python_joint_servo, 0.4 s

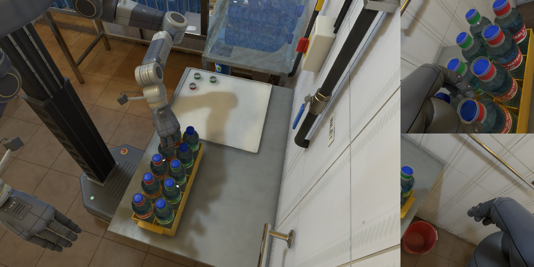R joints 88 63 -50 109 69 -97 2, 400 -431 358, 0 0 -100, 100 0 0, 96, tips 15 -12 123, 21 106 124, 4 106 125, -13 107 122, -28 104 102. L joints 21 67 -87 97 47 -65 35, 471 -50 211, 0 0 -100, -74 67 0, 31, tips 15 -23 124, 24 -69 125, 6 -70 125, -10 -43 56, -22 -42 51. Torso joints 730. Base. Camera 790 -457 995, -23 51 -83, 92 40 -1
right.servo_j([1.540, 1.106, -0.866, 1.895, 1.205, -1.689, 0.033])
right.gripper.move(0.096)
right.move_thumb(0.015, -0.012, 0.123)
right.move_index(0.021, 0.106, 0.124)
right.move_middle(0.004, 0.106, 0.125)
right.move_ring(-0.013, 0.107, 0.122)
right.move_little(-0.028, 0.104, 0.102)
left.servo_j([0.375, 1.166, -1.510, 1.692, 0.822, -1.127, 0.609])
left.gripper.move(0.031)
left.move_thumb(0.015, -0.023, 0.124)
left.move_index(0.024, -0.069, 0.125)
left.move_middle(0.006, -0.070, 0.125)
left.move_ring(-0.010, -0.043, 0.056)
left.move_little(-0.022, -0.042, 0.051)
torso.move(0.730)
base.move(0.000, 0.000, 0.000)

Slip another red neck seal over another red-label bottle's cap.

left.servo_j([0.375, 1.163, -1.513, 1.690, 0.819, -1.125, 0.609])
left.gripper.move(0.043)
left.move_thumb(0.015, -0.017, 0.124)
left.move_index(0.024, -0.077, 0.125)
left.move_middle(0.007, -0.077, 0.125)
left.move_ring(-0.010, -0.042, 0.058)
left.move_little(-0.021, -0.041, 0.053)
